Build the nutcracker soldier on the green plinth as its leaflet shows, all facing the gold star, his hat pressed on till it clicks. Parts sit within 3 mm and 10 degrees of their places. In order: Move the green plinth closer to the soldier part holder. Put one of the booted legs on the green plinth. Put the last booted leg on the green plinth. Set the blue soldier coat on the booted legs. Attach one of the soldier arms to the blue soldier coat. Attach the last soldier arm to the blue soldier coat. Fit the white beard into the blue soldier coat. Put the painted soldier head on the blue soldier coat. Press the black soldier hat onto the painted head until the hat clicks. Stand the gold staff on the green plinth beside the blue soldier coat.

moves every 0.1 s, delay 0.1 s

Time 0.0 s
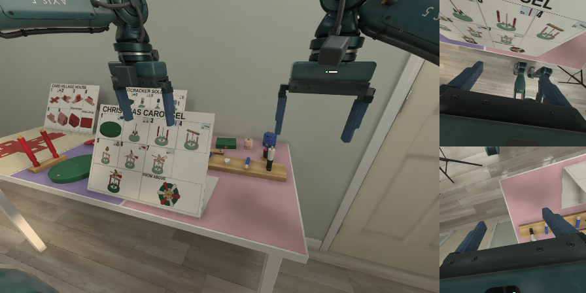C528 R545539324500600500404500529110e591518275 L458541345500600499595500469110e409498289 E518527

hold
R498500494
R495499485499500499500e505491492
R492499476e508484485
R490500470e510481481
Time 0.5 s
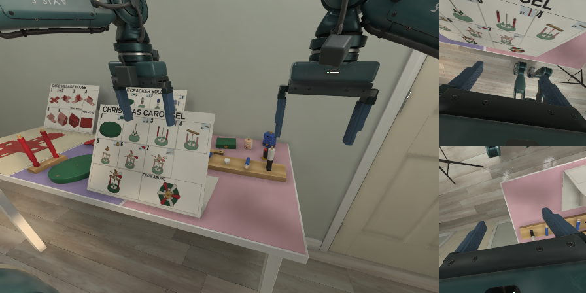C528 R543539318501600500404501529110e593515272 L458541345500600499595500469110e409498289 E518527

R490501470e510482480
R493500474500500501500e508483481
R496500483e506489486
R498500493500500501500
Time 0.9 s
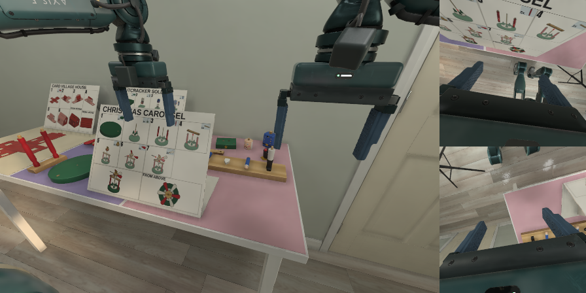C528 R540539307500600500404500529110e597508264 L458541345500600499595500469110e409498289 E518527

hold
R500500500
hold
B501501503
B505505511
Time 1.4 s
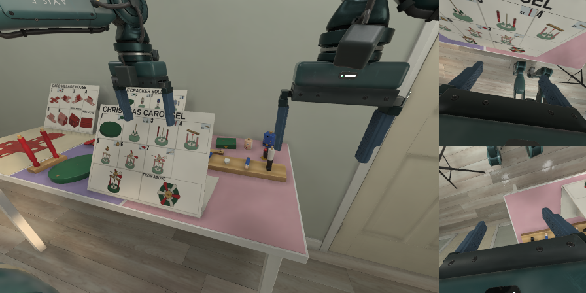C528 R539539307500600500404500529110e597508264 L458541345500600499595500469110e409498289 E518527

B510510523
B515515535
B520520545
B524525555
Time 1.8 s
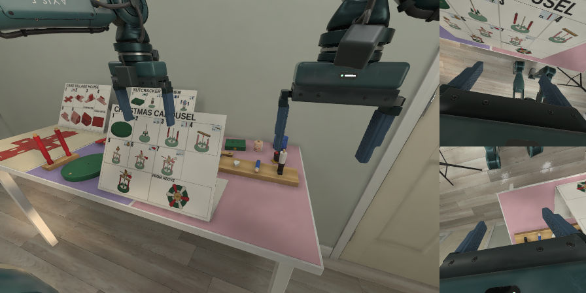C528 R539539307500600500404500529110e595508268 L458540345499600499595500469110e407498288 E518527

B527528563
B529531570
B530534574
B532536579
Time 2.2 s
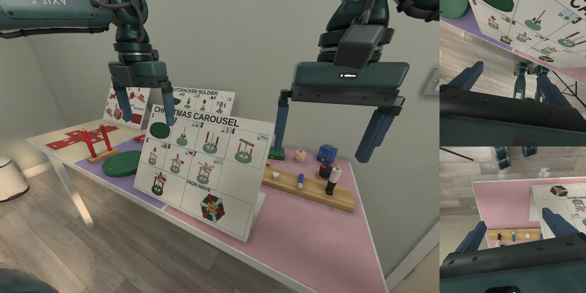C528 R539539307500600500404500529110e594508269 L458540345500600499595500470110e406498288 E518527

B533536580
B533536580
B532535577
B530533574
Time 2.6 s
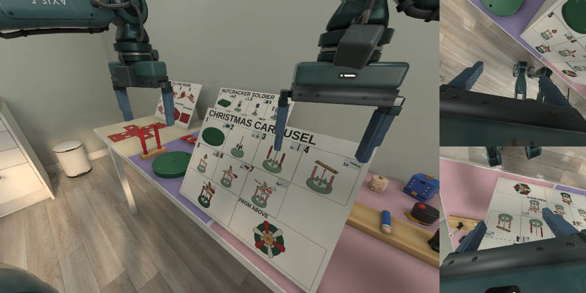C528 R539539307500600500404500529110e594508269 L458541345500600499595500469110e406498288 E518527

B528530568
B525528562
B522524553
B518519543
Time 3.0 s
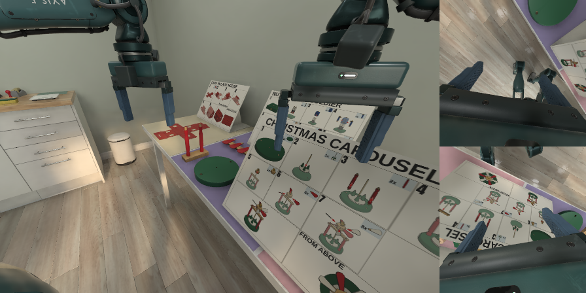C528 R540539307500600500404500529110e595508267 L458541345500600499595500469110e407498288 E518527

B514514533
B510509522
B505504511
hold
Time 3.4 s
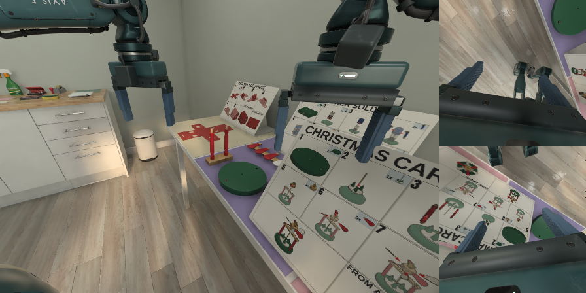C528 R540539307500600500404500529110e597508264 L458541345500600499595500469110e409498288 E518527

hold
hold
hold
hold
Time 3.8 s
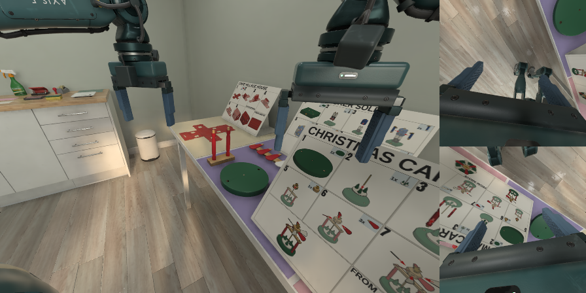C528 R540539307500600500404500529110e597508264 L458541345500600499595500469110e409498289 E518527

hold
E496500
E478499
E449498
E415497
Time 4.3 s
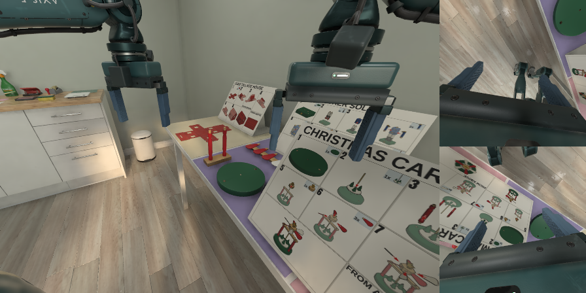C528 R533539310500600500402500522110e594508271 L449541341500600499597500477110e405498281 E513527

E386496
E363495
E351494
E351494
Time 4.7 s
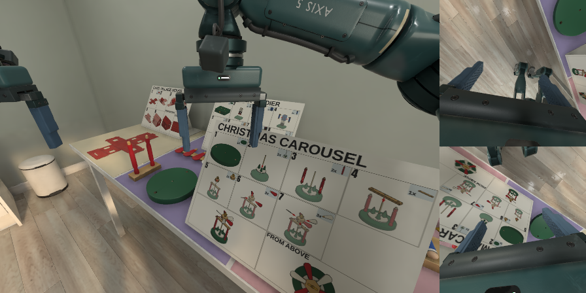C527 R486540315500600500405500469110e558508312 L398541299500600499596500529110e390498225 E483526

E363495
E387496
E418497
hold
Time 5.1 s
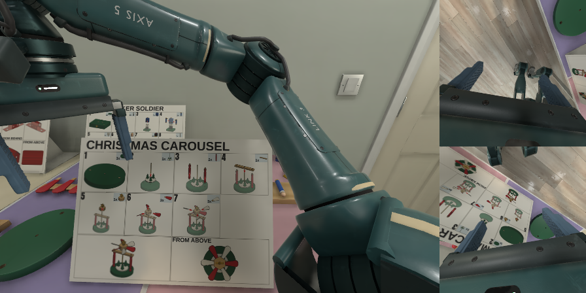C525 R444540296500600500433500426110e507509329 L375542237500600499568500573110e406499170 E453525

hold
hold
hold
hold
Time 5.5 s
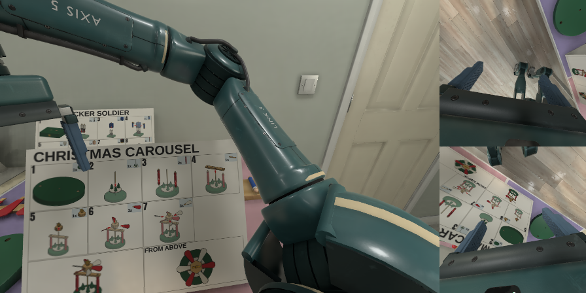C525 R439540291500600500439500421110e499509330 L375542228501600499562500578110e410499163 E448525

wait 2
R503491511499506501500e513492500
R507483524498512503500e524488503
R511481534498516504500e529494509
R513486539498517504500e528502514
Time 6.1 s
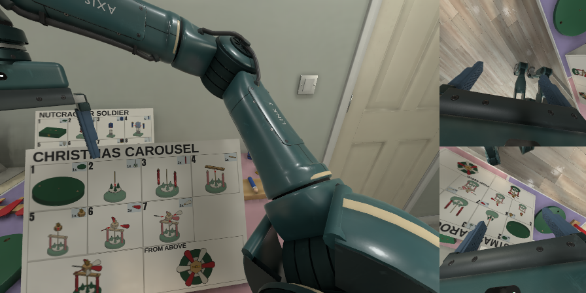C525 R442535300496600498428496431110e507506331 L375541228500600499562500578110e410499163 E448525

R515491543497518504500e530506516
R516494544497518504500e531509515
R518498545497519503500e530511514
R518501545496519503500e529512513
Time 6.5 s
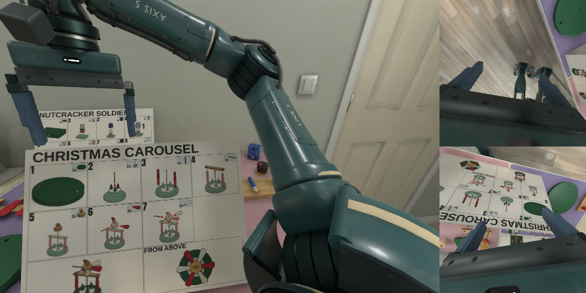C525 R448532318490599495412489453110e520510338 L375542228501600499562500578110e410499163 E448525

R518504544496518503500
R519506544496518503500
R520509543496519503500
R520511543495519503500
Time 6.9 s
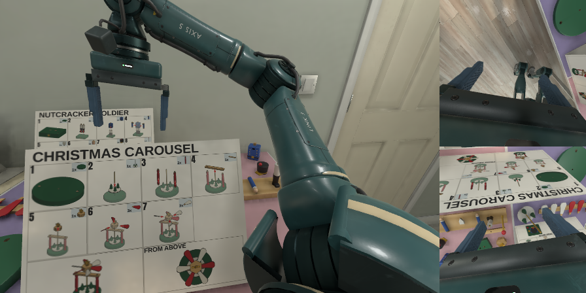C525 R456535337483598492404482479110e532516343 L375542228501600499562500578110e410499163 E448525

R520513542495518502500
R520515541495518502500e523514505
R520517540495518502500e522514504
R520518540495519502500e519515504
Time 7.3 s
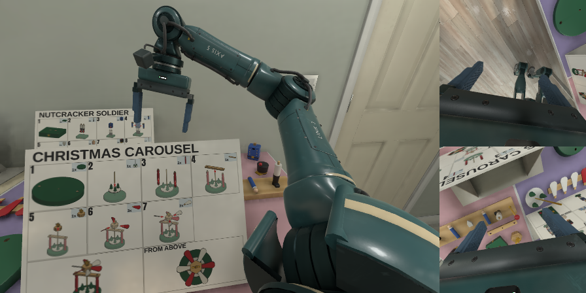C525 R465541355477597490403478507110e542523346 L375542228501600499562500578110e410499163 E448525

R520521539495519501500e518516503
R520522538494518501500e516515502
R520524538494518501500
R519525537494518501500
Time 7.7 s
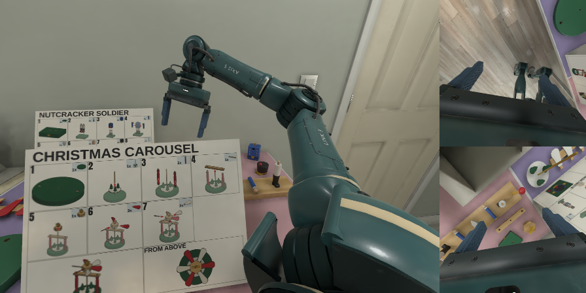C525 R473550371472595488409478535110e549530347 L375541228501600499562500578110e410499163 E448525

R519527536494518501500
R519528536494518501500
R519530535494518500500
R518531534494518500500
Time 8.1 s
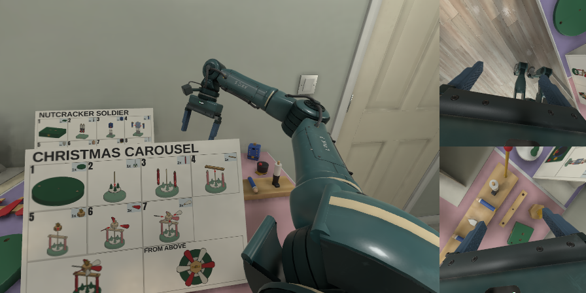C525 R481562387468594487422482560110e552536348 L375541228500600499562500578110e410499163 E448525

R517532533494518500500
R516533532493518500500
R515534532493518500500
R514535531494517500500
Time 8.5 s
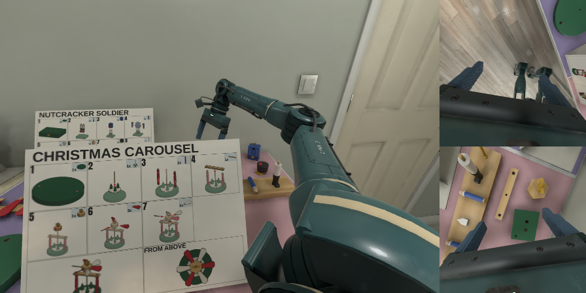C525 R488576401464592486441490580110e551540349 L375541228500600499562500578110e410499163 E448525

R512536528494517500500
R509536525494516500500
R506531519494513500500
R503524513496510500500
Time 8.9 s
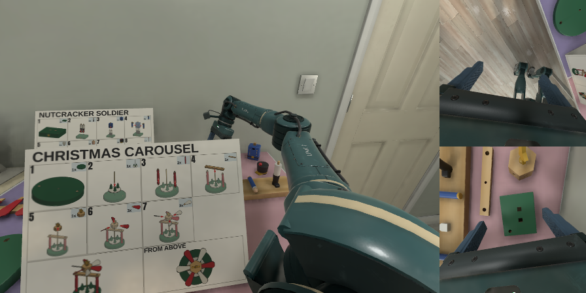C525 R492591411461591485461498592110e544545351 L375541228500600499562500578110e410499163 E448525

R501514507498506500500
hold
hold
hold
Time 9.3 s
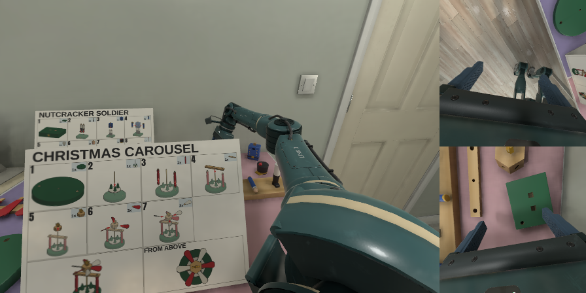C525 R493595413460590485466500594110e542547351 L375541228500600499562500578110e410499163 E448525

hold
R500497501503496499500
R499495502507490499500
R497495503509487499500
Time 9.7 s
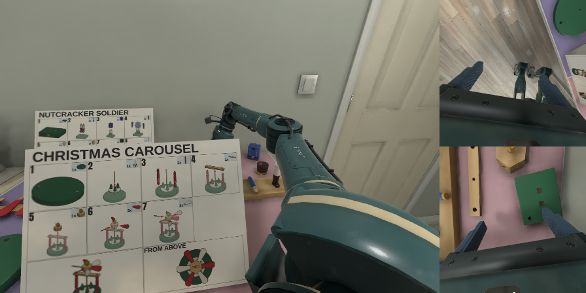C525 R492594414462592487459496591110e543546351 L375541228501600499562500578110e410499163 E448525

R497495503510485498500
R497495504510484498500
R496496505510484498500
R496498506509484498500
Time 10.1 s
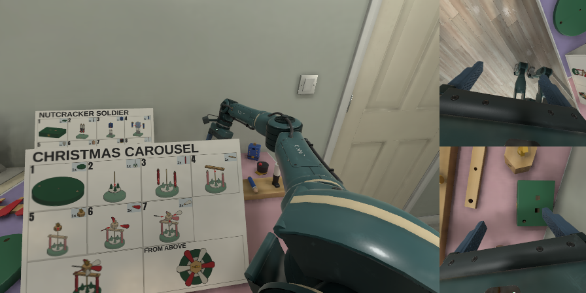C525 R491592415466594493440485578110e541545351 L375541228500600499562500578110e410499163 E448525

R496499506509484497500
R496499505509484497500
R495498505510484497500
R495498505509484497500
